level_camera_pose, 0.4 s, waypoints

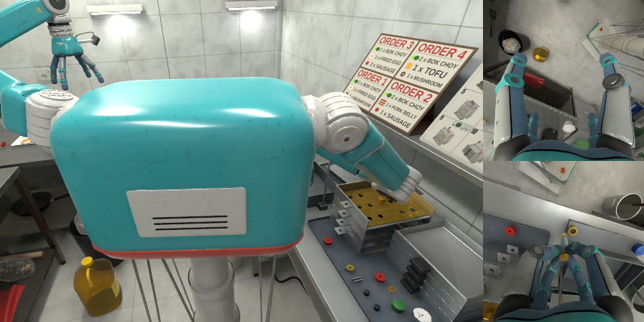R 199 597 793, -1 100 0, 25 0 97, 10, tips 0 -11 122, 12 0 123, 0 12 123, -11 0 123. L -520 210 860, 0 100 0, 100 0 2, 126, tips 0 73 123, 73 0 123, 0 -73 123, -73 0 123. Base. Camera 746, -1 52 86, 100 2 0
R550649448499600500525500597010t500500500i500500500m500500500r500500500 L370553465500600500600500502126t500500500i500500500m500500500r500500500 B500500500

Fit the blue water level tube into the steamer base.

R547652455499600501513499599000t500512493i481500488m500482489r520500487 L370552465
